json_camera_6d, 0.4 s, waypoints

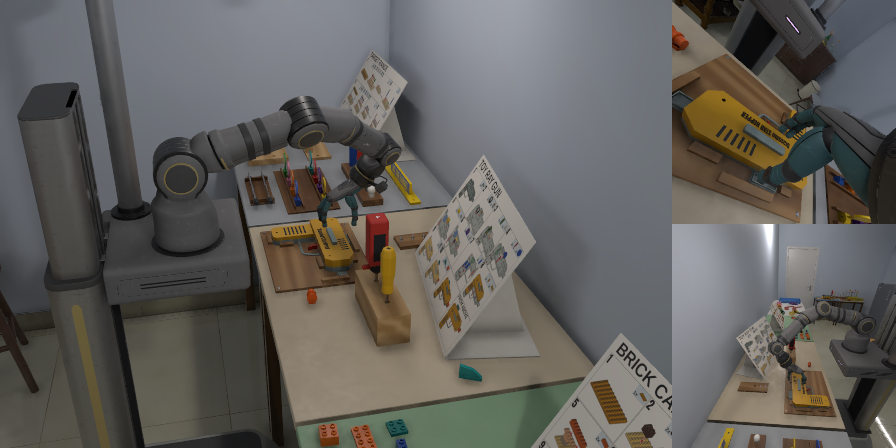R 8 -6 1782, -1 88 47, -100 0 -1, 60, tips 13 4 105, 20 75 106, 5 76 106. Base. Camera 901, -1 -89 -46
{"arm": {"position": [0.008, -0.006, 1.782], "rotation": [0.010, 0.467, -0.884, -1.000, -0.003, -0.014], "gripper": 0.060, "thumb": [0.013, 0.004, 0.105], "index": [0.020, 0.075, 0.106], "middle": [0.005, 0.076, 0.106]}, "base": [0.000, 0.000, 0.000]}

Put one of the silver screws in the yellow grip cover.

{"arm": {"position": [0.058, -0.020, 1.786], "rotation": [-0.476, 0.412, -0.777, -0.879, -0.229, 0.418], "gripper": 0.032, "thumb": [0.013, 0.017, 0.105], "index": [0.020, 0.061, 0.105], "middle": [0.005, 0.057, 0.106]}, "base": [0.000, 0.000, 0.000]}
